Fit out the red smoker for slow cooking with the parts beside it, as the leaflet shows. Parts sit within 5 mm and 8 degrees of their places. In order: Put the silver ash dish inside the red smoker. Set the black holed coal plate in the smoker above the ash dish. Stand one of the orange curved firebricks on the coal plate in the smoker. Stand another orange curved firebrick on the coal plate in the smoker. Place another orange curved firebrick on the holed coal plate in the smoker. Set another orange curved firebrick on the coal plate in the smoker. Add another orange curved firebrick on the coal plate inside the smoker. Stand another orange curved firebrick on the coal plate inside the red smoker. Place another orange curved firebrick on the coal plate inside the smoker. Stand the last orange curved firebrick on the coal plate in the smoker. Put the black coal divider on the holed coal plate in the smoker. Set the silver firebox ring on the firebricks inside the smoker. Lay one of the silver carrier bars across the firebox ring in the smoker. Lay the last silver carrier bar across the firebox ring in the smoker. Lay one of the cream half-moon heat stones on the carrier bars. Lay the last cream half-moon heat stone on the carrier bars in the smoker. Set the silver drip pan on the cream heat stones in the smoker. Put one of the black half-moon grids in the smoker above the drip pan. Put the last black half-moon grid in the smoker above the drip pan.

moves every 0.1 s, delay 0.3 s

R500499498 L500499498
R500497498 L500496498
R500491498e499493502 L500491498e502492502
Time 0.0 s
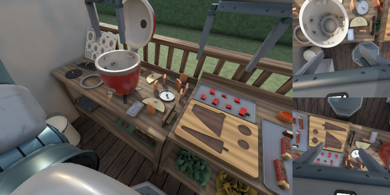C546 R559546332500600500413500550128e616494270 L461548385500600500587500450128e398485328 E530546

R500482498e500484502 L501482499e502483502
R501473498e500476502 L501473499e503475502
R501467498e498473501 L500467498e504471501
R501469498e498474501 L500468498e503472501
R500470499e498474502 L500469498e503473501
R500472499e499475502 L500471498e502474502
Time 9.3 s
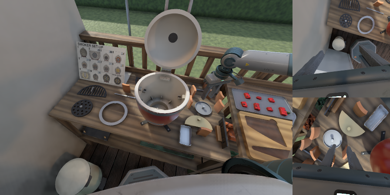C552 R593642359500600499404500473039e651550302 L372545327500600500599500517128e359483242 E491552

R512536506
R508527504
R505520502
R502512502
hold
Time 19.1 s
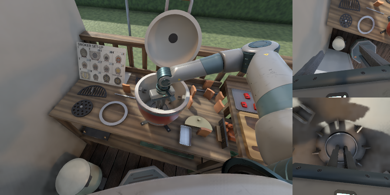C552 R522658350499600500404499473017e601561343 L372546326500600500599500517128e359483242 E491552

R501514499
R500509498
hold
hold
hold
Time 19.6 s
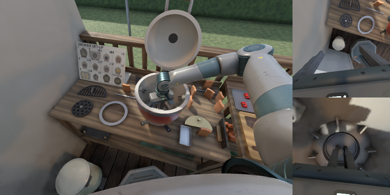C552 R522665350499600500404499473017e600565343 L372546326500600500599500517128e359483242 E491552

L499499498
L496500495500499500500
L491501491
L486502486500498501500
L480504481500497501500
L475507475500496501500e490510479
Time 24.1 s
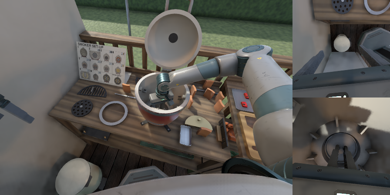C552 R522666350499600500404499473017e600565344 L367609306500600500599500489128e335562230 E491552

R501500499500500500510 L504506507500502500460
R501498499500500500507 L508514516500503500460
R501488500 L513526529500506500460
R501474500500501500500 L515535538500508501460
R502455500500504500500 L517543547500512501460e514533548
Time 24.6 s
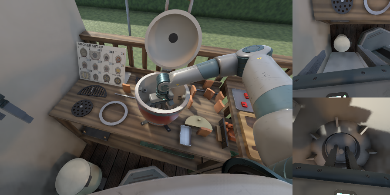C552 R522666350499600500404499473027e600565344 L367610307500600500599500488101e335562230 E491552

R503441499500509500500 L518548552500515501460e518533551
R507428500500514500500 L517550556501517501500
R512422500499519501500 L516552557501518500500
R519420501499522501500 L514553557501519501479
R526421502498525502500e531457481 L514554555501519501500
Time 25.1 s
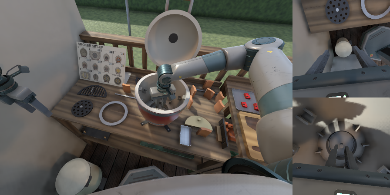C552 R522651350499600500402499479024e602558343 L373627325500600499596499473076e340576247 E491552

R536426503498527502500e539461474 L514555553502518501500
R545432504498528503500e545468467 L514555549502517501500
R556443506499530503500e551479460 L513550543502514501500
R564453510499531503500e553486455 L512543535501511501500
R570469516499532503500 L509534527501507501500
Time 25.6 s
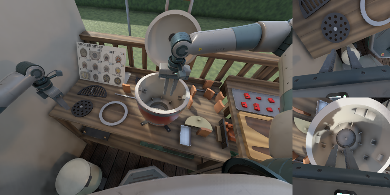C552 R532618351497600499401497514024e615540337 L379650349500600499586499448040e351590267 E491552

R572483522499533504500 L507526522501505501500
R571499528500534504500 L505520517
R569512533501534503500 L504515513
R565524537501534503500e524517472 L502509507
R562532539502534503500e517516479 L501504503501500500500
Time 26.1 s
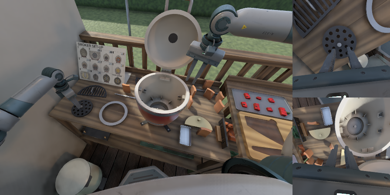C552 R559603358491600501418492557024e637535317 L383667363500600499578500437040e362598280 E491552

R559538540502533503500e513515483
R557541540503533503500e507515491
R556542542503532502500
R554543543504532502500
R554545544504530501500
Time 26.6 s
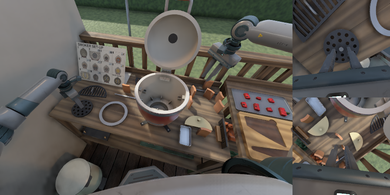C552 R586614374487599507456488589024e648542304 L384671366499600500577500436040e365599283 E491552

R552546544504529501500
R550547546504527501500
R548547545504525501500
R542543541504521500500
R536537536504517500500
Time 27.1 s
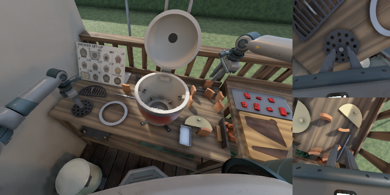C552 R610633393489598516501484599024e649549304 L384670366499600500577501437040e364599283 E491552

R528529529503512499500e480514524
R521523523503508499500
R515517517502506499500
R511513512
R506508507501502500500
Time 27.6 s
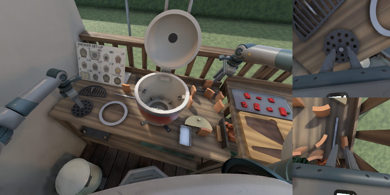C552 R627651408493597522528481594024e642557312 L384670365499600500577500437040e364599282 E491552

hold
hold
hold
hold
hold
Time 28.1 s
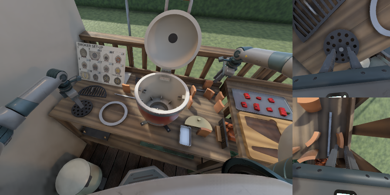C552 R631655413494597523532480593024e638560317 L384671365499600500577500437040e364599282 E491552

R498498499 L498499499
R497498499
L498499499
R498498499
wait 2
L500508499
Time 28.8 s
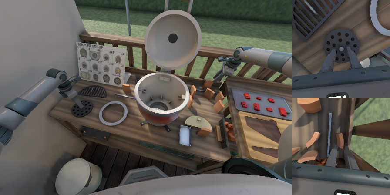C552 R631655413494597524532479592024e638560317 L384671365499600500577500437040e364599282 E491552

L500516499500500499500
L501522498
L500519499
L500513498
hold
L499501499
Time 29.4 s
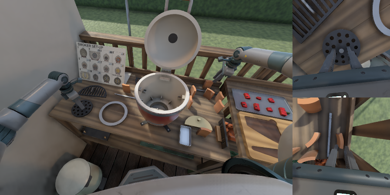C552 R630655413494597524532479592024e638560317 L384676365500600500577500437040e365601282 E491552

hold
hold
hold
L500499499501500500460
hold
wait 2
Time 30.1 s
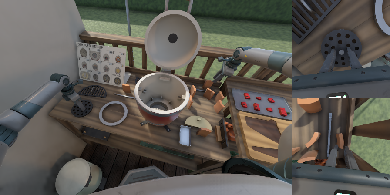C552 R630655413494597524532479593024e638560317 L384678365500600500577500437040e366602282 E491552

L499493499
L500481499
L503463498499500501500
L509443498
L518429495500501500500
L528423493e493475510
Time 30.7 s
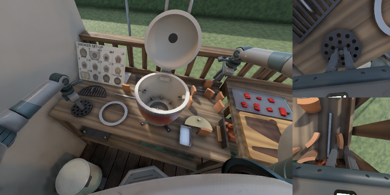C552 R631655413494597523532479593024e639560316 L384676365500600500577500437017e366602281 E491552

L537422491e496475514
L543424490500501500500e497466519
L548426489e496453523
L551428488e496439526
L554430487500501499500e500437527
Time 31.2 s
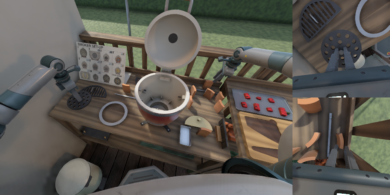C552 R631655413494597524532479593024e639560317 L394648363499600500577500436017e362593284 E491552

L556432486500502499500e506438528
L558433486e513438530
L560435486e518437530
L562438487500501500500e525438532
L565441487500502500500e532441532
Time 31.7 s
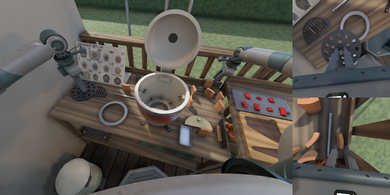C552 R630655413494597524532479593024e638560316 L416619358499600500576501435017e361570294 E491552

L568446487e539449533
L572452488500502499500e546458534
L577463490e551460533
L581476492500502499500e559466534
L583491494e564478534
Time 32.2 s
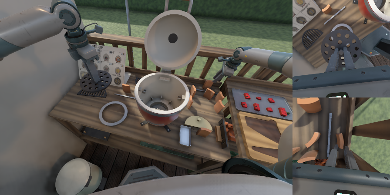C552 R630655413494597524532479593024e638560317 L443596353499600500574501433017e371546306 E491552

L583504495e567493533
L582513496500501500500e570504531
L581520497e572512528
L579527497501502499500e572517524
L576534497e570519519
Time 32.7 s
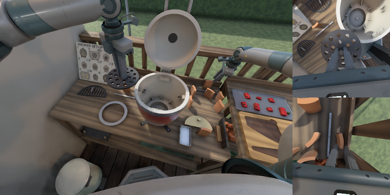C552 R630655413494597524532479592024e638560316 L477590351499600499573500432017e395533321 E491552

L569544498e563525514
L560553498500501499500e557532510
L546563499e546543507
L530571499e533554503
L516572499501501500500e521554500
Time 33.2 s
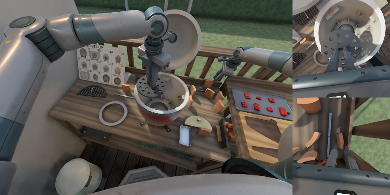C552 R630655413494597524532479592024e638560316 L510605350499600500572500431017e424540330 E491552

L506566498e510549497
L501554498e508537497
L499542498e505527497
L499533498e504522497
L499524499e502518497
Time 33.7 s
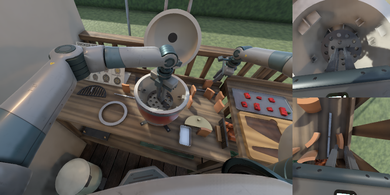C552 R630655413494597524532479593024e638560316 L520635350499600500571500430017e438560331 E491552

L499515499e503512498
Le502506499
hold
hold
hold
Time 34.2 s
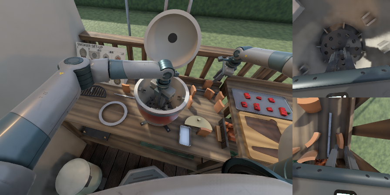C552 R630655413494597524532479593024e638559316 L520649350499600500571500430017e438569330 E491552

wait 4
R499504500500500499510 L498498499
R498510501 L498500499500499499500
R497515502 L498505499
R497516503 L499509499
R498514503 L500512499
R499511501 L500512498
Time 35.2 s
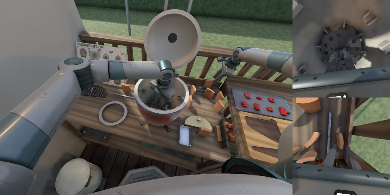C552 R630657413495597523532479593034e637560317 L520649350500600500571500430017e438570330 E491552

R499506500 L500512498
L499511498
R499499499 L499507499
hold
hold
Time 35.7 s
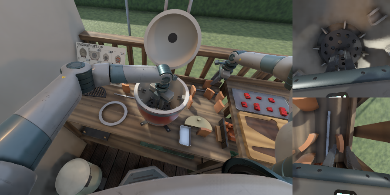C552 R629663415495597523532479593034e634564319 L520655350500600500572500430017e438574329 E491552

L499498499
hold
hold
L499497499
hold
hold
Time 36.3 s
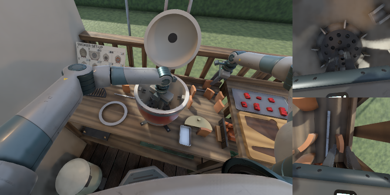C552 R629663415495597523532479593034e634564320 L520657350500600500572500430017e439575329 E491552

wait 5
R499498498500501500466 L499499499500500500510
L499499499500500500507
hold
hold
R499496499 L500497498
R498486499 L500485498
R496472496 L499469499500501500500
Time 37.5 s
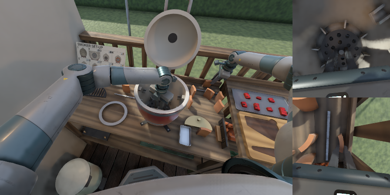C552 R629663415495597523533479592014e634564320 L520657351500600500572500430024e439575329 E491552

R490455486500501500500 L497450500501504500500
R482444473499502501500 L494436501501508500500
R472439460498504501500 L489425503500513500500e490455506
R466440450498505502500 L482421508500516501500e486451504
R461443444497506502500 L472423515500519501500e480451502
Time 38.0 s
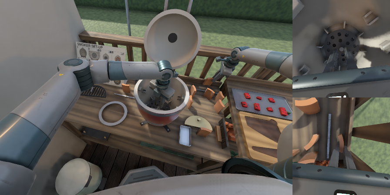C552 R627654413496597523533479592014e637560317 L520647350500600500570500428024e437571330 E491552

R460445441497506502500e516488479 L462429521500522500500e473457499
R459445441496507502500e517486472 L450440528499523500500e465466496
R459442444496507502500e513485477 L441453536499524500500e462476494
R459438448496508502500e509483483 L436472543500524500500e463486493
R458436454496508502500e502483494 L435493547500524500500
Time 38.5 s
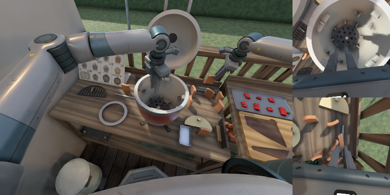C552 R613630392496598521541483590014e649549303 L510615357500600501549501413024e429550332 E491552

R453435463496509502500 L439515550501524500500
R447434472496509502500 L445532552501523501500
R441435480496508503500 L454548551501521501500
R437437485496508503500 L461557550501518501500
R434439489496508503500e467464539 L469564547501514500500
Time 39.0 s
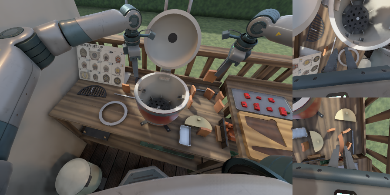C552 R595604373496598517552487585014e653542295 L484608376501600500515500401024e413545329 E491552

R432442491496508502500e461460541 L475567542501510500500
R430446493497508502500e456460541 L481565534
R429456493497508502500e454464539 L487558526
R432477493498507502500e456473535 L492548517
R439501494498506502500 L496539510502500501500
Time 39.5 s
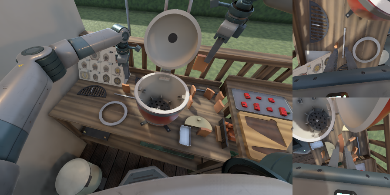C552 R569578367494599512562494578014e642529308 L469634396501600499493499400024e416559329 E491552

R450533495499506502500 L499530505
R461556496499506503500 L500522502
R474574497499506503500 L500513500
R483582497499505502500e493537517
R491586498499504501500e495538514
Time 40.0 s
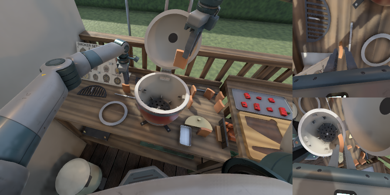C552 R544577366494599510570497572014e626519323 L466652403500600500492500400024e425570329 E491552

R495584497500503501500
R498576498
R500566498
R501552499
R501540498
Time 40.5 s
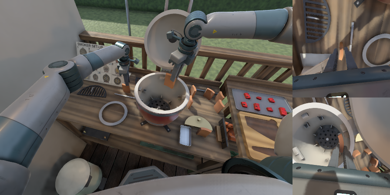C552 R537611365492599509575500567014e622533330 L466655403500600500492500400024e426572329 E491552

R499529498e496513504
R499521498e494510504
R499512499 Le506500501
hold
hold
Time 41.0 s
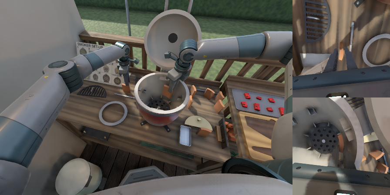C552 R537632365492599509575500566014e621545332 L466655403500600500492500400024e426572329 E491552

hold
hold
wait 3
L500499498
hold
hold
